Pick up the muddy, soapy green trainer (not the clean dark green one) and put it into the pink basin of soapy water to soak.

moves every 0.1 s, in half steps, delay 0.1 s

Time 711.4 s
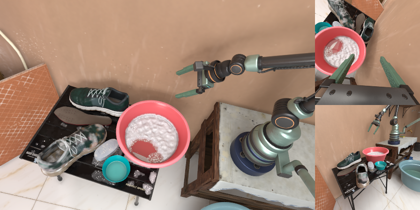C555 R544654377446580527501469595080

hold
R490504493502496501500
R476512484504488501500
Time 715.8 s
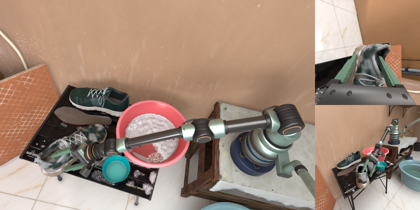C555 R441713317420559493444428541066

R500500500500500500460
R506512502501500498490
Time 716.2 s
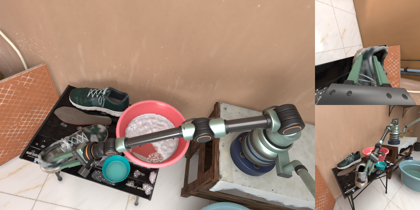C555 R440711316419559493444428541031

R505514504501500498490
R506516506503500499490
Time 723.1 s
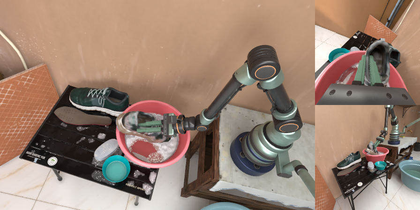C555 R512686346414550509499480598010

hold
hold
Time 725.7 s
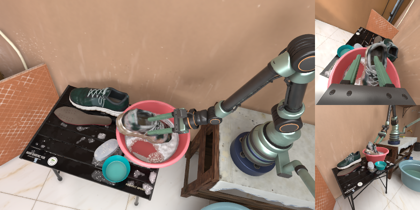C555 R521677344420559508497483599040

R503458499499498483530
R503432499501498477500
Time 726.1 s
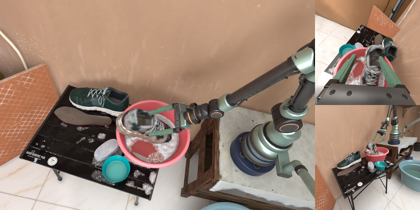C555 R522670344426567507495484599070

R504440499500498485500
R502468501
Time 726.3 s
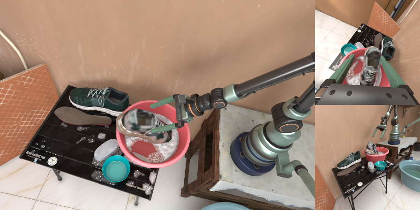C555 R522661344431572507493484598080

R502488501
hold
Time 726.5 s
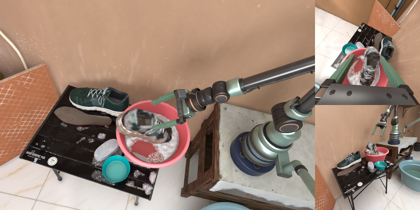C555 R522657344433574506492484598080

hold
hold
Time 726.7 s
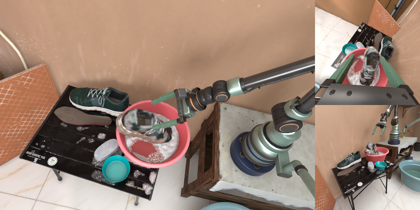C555 R522657344433574506492484598080

hold
hold
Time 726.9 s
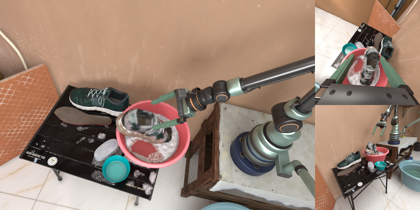C555 R522657344433574506492484598080

hold
hold
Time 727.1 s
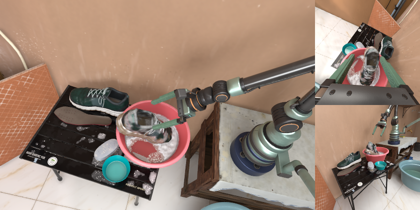C555 R522657344433574507492484598080

hold
hold
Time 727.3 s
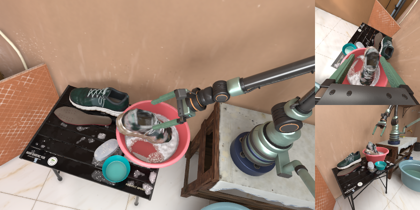C555 R522657344433574506492484598080

hold
hold
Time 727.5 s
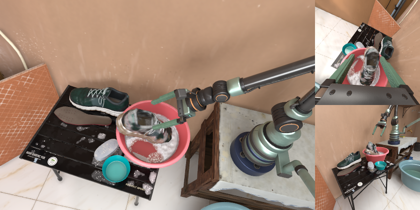C555 R522657344433574506492484598080

hold
hold
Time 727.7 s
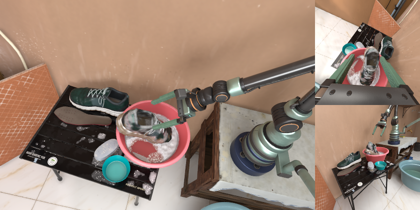C555 R522657344433574506492484598080

hold
hold
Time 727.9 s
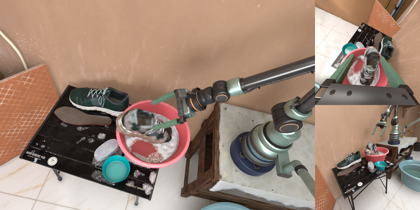C555 R522657344433574506492484598080

done
